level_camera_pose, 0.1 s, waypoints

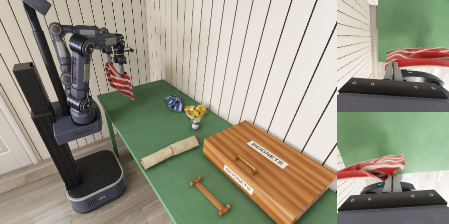R -329 468 1233, 0 100 0, 53 0 -85, 2. L -485 468 1483, 0 100 0, 53 0 -85, 2. Base. Camera 794, 0 55 84, 100 1 0
R418617558500600500553500415002 L379617621500600500553500415002 B500500500

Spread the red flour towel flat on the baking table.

R405618551500600500553500415000 L365618614500600500552500415000 B500501500
